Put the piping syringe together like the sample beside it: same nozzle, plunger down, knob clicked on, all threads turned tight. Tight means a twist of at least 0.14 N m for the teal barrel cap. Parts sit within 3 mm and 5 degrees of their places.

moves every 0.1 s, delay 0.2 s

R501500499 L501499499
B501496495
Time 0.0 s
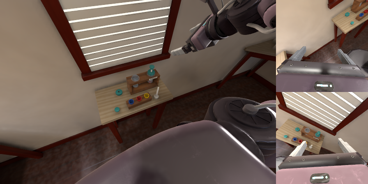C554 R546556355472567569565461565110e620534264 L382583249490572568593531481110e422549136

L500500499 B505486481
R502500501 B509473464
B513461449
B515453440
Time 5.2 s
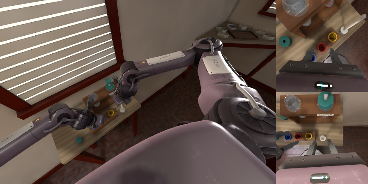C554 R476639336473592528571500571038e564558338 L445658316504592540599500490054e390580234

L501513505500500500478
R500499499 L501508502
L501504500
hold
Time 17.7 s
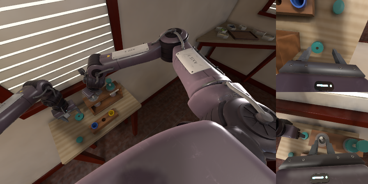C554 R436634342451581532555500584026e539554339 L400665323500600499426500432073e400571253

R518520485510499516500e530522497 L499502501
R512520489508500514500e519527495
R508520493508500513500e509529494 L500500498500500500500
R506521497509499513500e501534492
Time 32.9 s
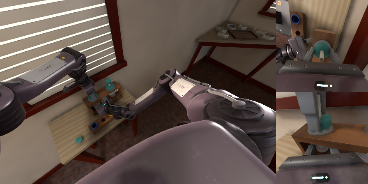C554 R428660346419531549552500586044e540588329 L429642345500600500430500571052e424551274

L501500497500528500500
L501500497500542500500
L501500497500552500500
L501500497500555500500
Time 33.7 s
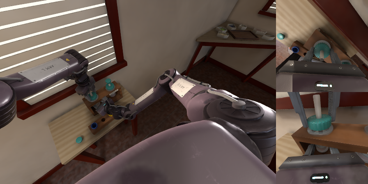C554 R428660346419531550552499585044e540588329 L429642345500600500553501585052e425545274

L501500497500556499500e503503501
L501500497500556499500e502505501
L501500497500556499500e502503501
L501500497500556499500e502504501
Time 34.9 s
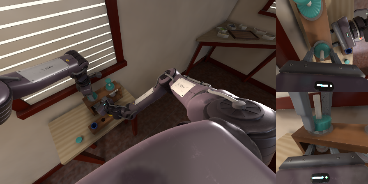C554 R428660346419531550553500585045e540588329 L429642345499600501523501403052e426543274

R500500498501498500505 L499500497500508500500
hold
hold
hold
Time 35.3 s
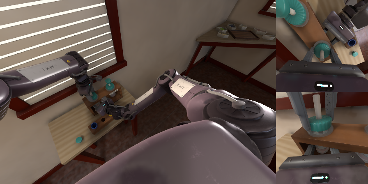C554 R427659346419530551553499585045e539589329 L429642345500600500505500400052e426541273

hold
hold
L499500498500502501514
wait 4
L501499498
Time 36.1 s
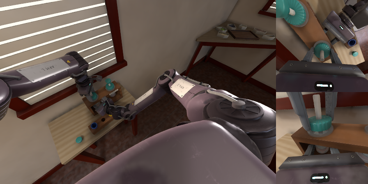C554 R427659346419530550552499585045e539588329 L429642345500600500505500400065e426542274

L501491497500499500500
L500479497500497500500e499494499
L499465496502489500500
L498454492504477501500
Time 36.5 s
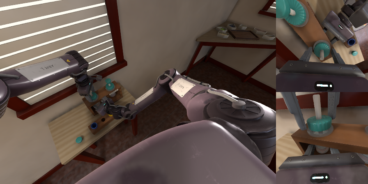C554 R427660346419530549552499586045e539588329 L429638345499600500506500400066e425540273

L495458480506469502500
L491474464506467501500
L489494454507466500488
L489512452508466499500
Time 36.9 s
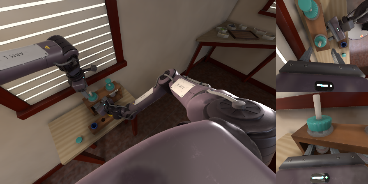C554 R427660346418530549552499586045e539588328 L427622337496600507546508412066e410529262

L491526453507467498500
L491532455507467497500
L492534458508467497500
L492535459509467496500
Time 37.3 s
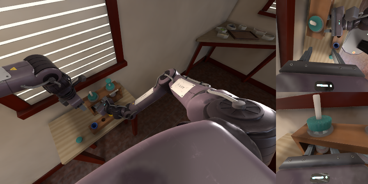C554 R427660347419530549552499586045e540588329 L422633315491598517586516452054e393536247

L492536460509467495500
L491537460509467495500e483525468
L491538461510468494500e485524468
L492538462510468493500
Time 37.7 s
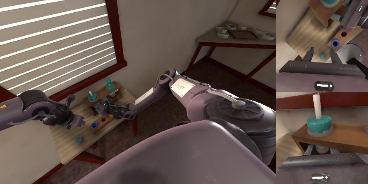C554 R428660347419530550552499586045e540588329 L418650298488596526599512502054e383547233

R501499498500500499500 L492534467509471494500
L494528476507477495500
L496519485505486497500
L499508494502494499500
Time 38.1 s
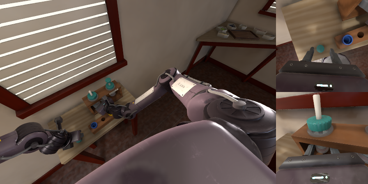C554 R428658347419531550552499585045e540587330 L415661286485594532592502539054e379556219

L501501499
hold
hold
hold
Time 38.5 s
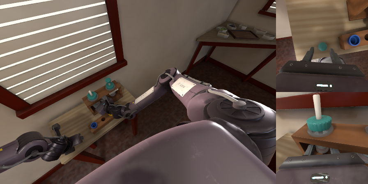C554 R427658347419531550552499585045e540587330 L415664285484593532590500544054e379557217

hold
L502499501
hold
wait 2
L499509503501501500500
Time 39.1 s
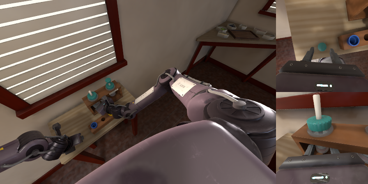C554 R427658347419531550552499585045e540587330 L415664285484593532590500544054e379557218

L497518507
L497519507
L498515505501500500467
L500509502
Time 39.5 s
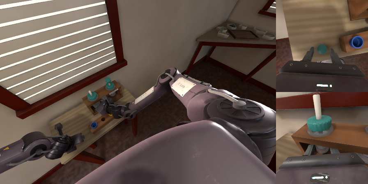C554 R427658347419531550552499585045e540587330 L414670288484593533590500543054e380560220

L500504501
hold
hold
hold
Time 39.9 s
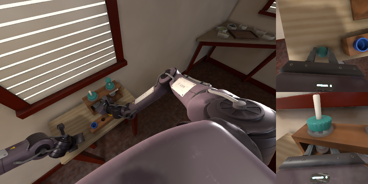C554 R427658347419531550552499585045e540587330 L413672289484593534590500543034e380562221

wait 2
L502488503500501500500
L504476509500502500500
L507468520500503500500
L509465531500505500500e505484522
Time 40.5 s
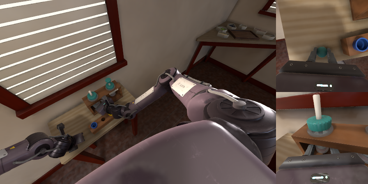C554 R428658347419531550552499585045e540587330 L414669290485593534591499542033e380560221

L511463537499505500500e506482529
L512463539500505500500e508483529
L512464538500505500500
L511464537500506500500
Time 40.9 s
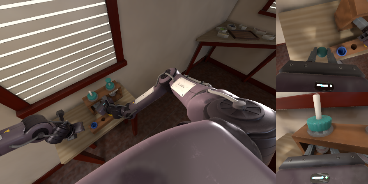C554 R427658347419531550552499585045e540587330 L418652306488593535594499535033e383552231

L511464538500506500500
L511465538500505500500
L512466539501505501500
L512467539501505501500
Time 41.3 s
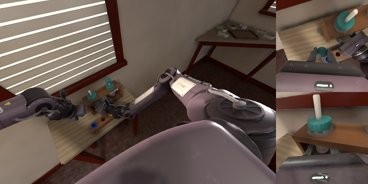C554 R427658347419531550552499585045e540587330 L422638321491593536596499528033e388545242

L512468540501505500500
L512472540501505500500
L510484533500505500500
L508497523500504500500
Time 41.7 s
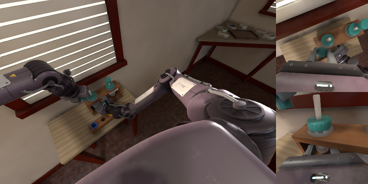C554 R427658346419531550552499585045e540587329 L427623341493593537598499520033e396540252

L503502511
hold
L500499498
hold
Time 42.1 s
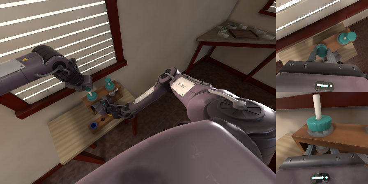C554 R427658346419531550552499585045e540587329 L429623347495593537599499516033e400540257

hold
hold
L500499498
L500499497
hold
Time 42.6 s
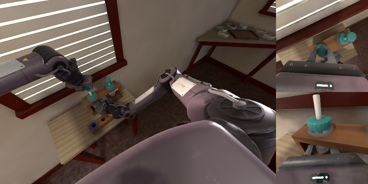C554 R427658346419531550552499585045e540587329 L429623347495593537599499516033e400540257

hold
hold
L500501498
L500504497
L500507497
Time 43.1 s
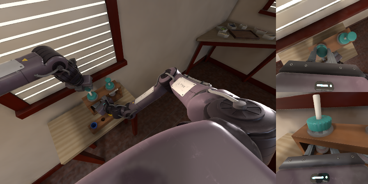C554 R427658346419531550552499585045e540587329 L429623347495593537599499516033e400540257

L500508498
L500508499
L501506499
L501503499
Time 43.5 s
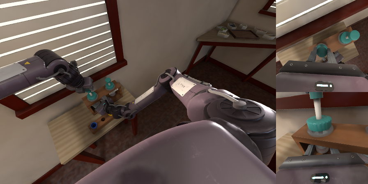C554 R427658346419531550552499586045e540587329 L429627346495593537599499516033e400542257

hold
hold
Re497498497 L500506498
L500512498
L500517498
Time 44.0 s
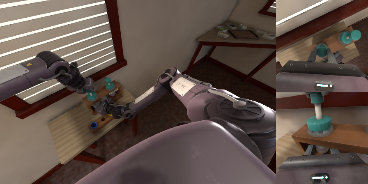C554 R427659346419531549552499586045e540588329 L429628347495593537599499516033e400543257

L500520498
L500522498
L500523498
hold
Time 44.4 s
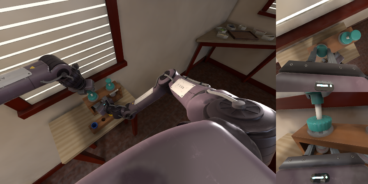C553 R427660348419531550552500585045e539589330 L428630348494592539599499516033e399545259

L499521498
L499513498
L499504498
L500498498
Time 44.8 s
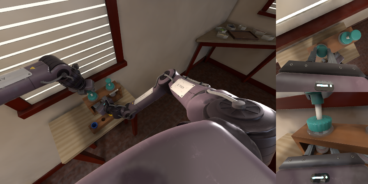C554 R427660347419531549552499586045e539589330 L428630348495592539599499516033e399545258

L500494498499500501500
L500493498
hold
hold
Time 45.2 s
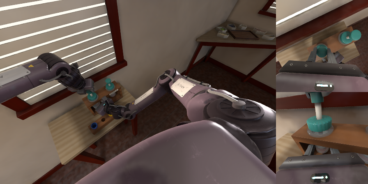C554 R427659346419531549552499586045e540588329 L429628347495593537599499516033e400543257

hold
L500505498
L500510498
L500505498
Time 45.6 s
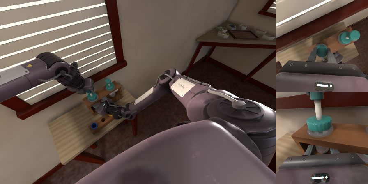C554 R427660346419531549552499586045e540588329 L429629347495593537599499516033e400544257

R502499499500500500513 L500500498499500501517
hold
hold
R501499499 L500499498
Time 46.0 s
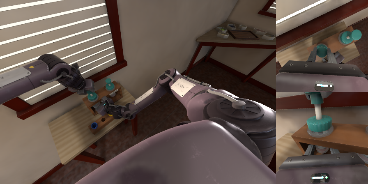C554 R428660346419531549552500586052e540588329 L429630347495593537599499516033e400544257

hold
hold
hold
R500499499
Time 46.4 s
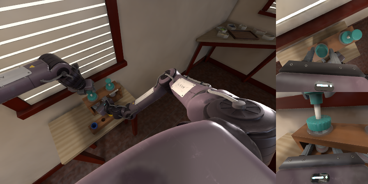C554 R428660346419531549552500586058e540588329 L429630347494593537599500516050e400544257

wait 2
R509496493 L501490495
R519492487 L501479490
R529488481 L500468484
R534485477 L498463479
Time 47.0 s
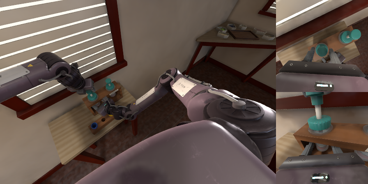C554 R432658344419532549552499586058e544587329 L429625345494593537599500516050e399542256

R536483474e531499499 L492463475
R532481476 L488468474
R523481485 L490473479
R512481495 L496478486
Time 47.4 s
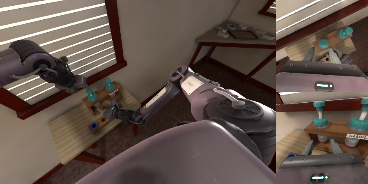C554 R446652334419532549552499586058e556585331 L425610335494593537599500516050e392535247

R505488500 L499487493
L500495499500500500500
hold
hold
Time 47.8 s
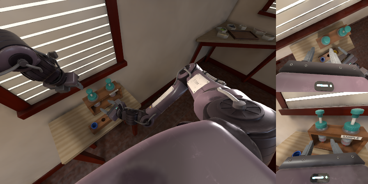C554 R450646333419531549552499586058e560583331 L424604332494593537599500516050e391532243

R500499498
hold
R500499498
R500500498
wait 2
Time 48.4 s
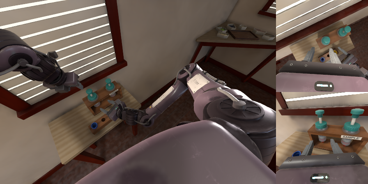C554 R450646333419531549552499586058e560583331 L424604332494593537599500516050e391532243

hold
hold
hold
hold
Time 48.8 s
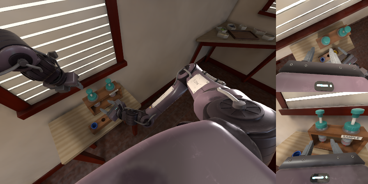C554 R450646333419531549552499586058e560583331 L424604332494593537599500516050e391532243

hold
hold
hold
hold
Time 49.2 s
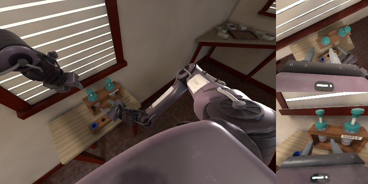C554 R450646333419531549552500586058e560583331 L424604332494593537599500516050e391532243

done
